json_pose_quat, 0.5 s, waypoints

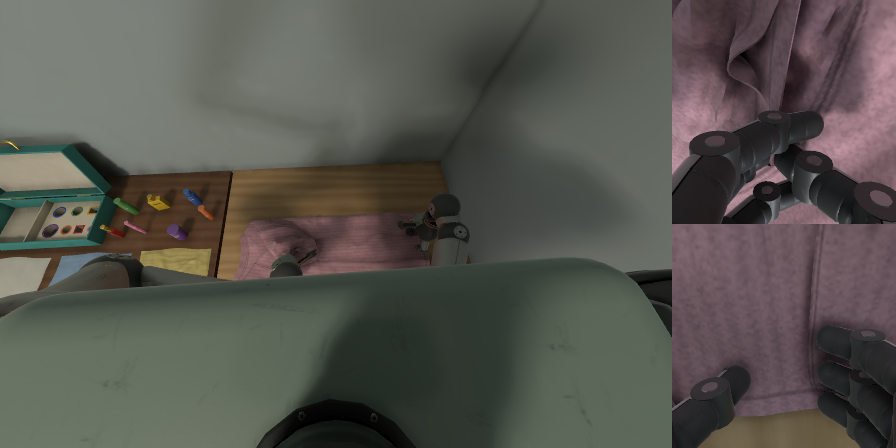R 371 -313 26, -1 0 -100, 100 -2 -1, 40, tips 0 -30 145, 23 28 146, 0 28 146, -23 28 147. L 295 144 44, 34 17 -93, -81 -44 -38, 0, tips 0 3 142, 23 12 140, 0 -9 150, -23 10 141. Base. Head -4 66. Camera 112 -4 788, 40 -3 -91, -7 -100 0
{"right": {"position": [0.371, -0.313, 0.026], "rotation": [0.004, -0.713, -0.702, 0.005], "gripper": 0.040, "thumb": [0.000, -0.030, 0.145], "index": [0.023, 0.028, 0.146], "middle": [0.000, 0.028, 0.146], "ring": [-0.023, 0.028, 0.147]}, "left": {"position": [0.295, 0.144, 0.044], "rotation": [0.163, -0.844, 0.501, -0.102], "gripper": 0.000, "thumb": [0.000, 0.003, 0.142], "index": [0.023, 0.012, 0.140], "middle": [0.000, -0.009, 0.150], "ring": [-0.023, 0.010, 0.141]}, "base": [0.000, 0.000, 0.000], "head": [-0.070, 1.151]}

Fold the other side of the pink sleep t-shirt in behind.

{"right": {"gripper": 0.041, "index": [0.023, 0.028, 0.147], "middle": [0.000, 0.029, 0.147]}, "left": {"position": [0.291, 0.139, 0.044], "rotation": [0.159, -0.847, 0.498, -0.097], "thumb": [0.000, -0.014, 0.132], "index": [0.023, 0.013, 0.140], "middle": [0.000, 0.013, 0.140], "ring": [-0.023, 0.011, 0.141]}, "head": [-0.073, 1.150]}
